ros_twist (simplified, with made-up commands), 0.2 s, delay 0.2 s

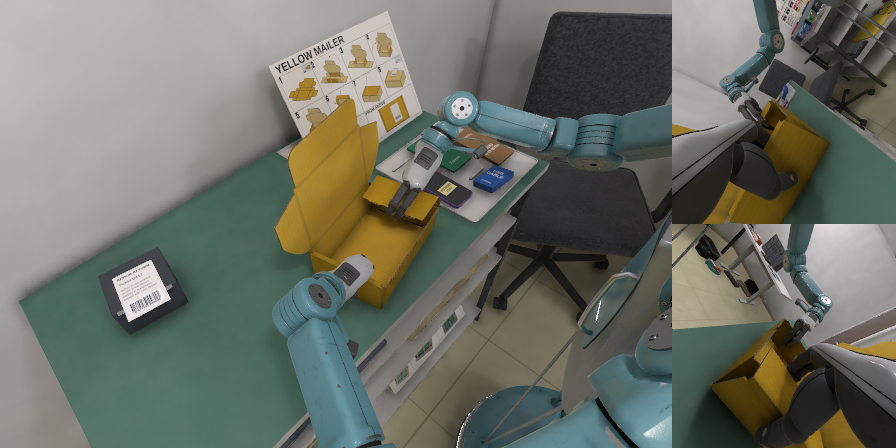R 539 -4 865, 23 24 -94, -21 96 19, 64, tips 15 1 124, 21 81 125, 4 80 125. L 492 205 836, 32 -24 -92, -6 96 -27, 4, tips 16 -39 123, 21 -58 125, 4 -58 122. Base. Camera 182 507 1471, 51 -45 -73, -71 -70 -6

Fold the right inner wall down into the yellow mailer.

right_twist: {linear: {x: -0.001, y: -0.007, z: 0.039}, angular: {x: 0.52, y: 0.12, z: 0.00}}
right_gripper: {position: 0.087}
right_thumb: {thumb_x: 0.000, thumb_y: -0.023, thumb_z: -0.002}
right_index: {index_x: 0.005, index_y: 0.052, index_z: 0.000}
right_middle: {middle_x: 0.000, middle_y: 0.045, middle_z: 0.000}
left_twist: {linear: {x: 0.000, y: 0.000, z: 0.000}, angular: {x: 0.00, y: 0.00, z: 0.00}}
left_gripper: {position: 0.000}
left_thumb: {thumb_x: 0.000, thumb_y: 0.000, thumb_z: 0.000}
left_index: {index_x: 0.000, index_y: 0.000, index_z: 0.000}
left_middle: {middle_x: 0.000, middle_y: 0.000, middle_z: 0.000}
cmd_vel: {linear: {x: 0.000, y: 0.000}, angular: {z: 0.00}}
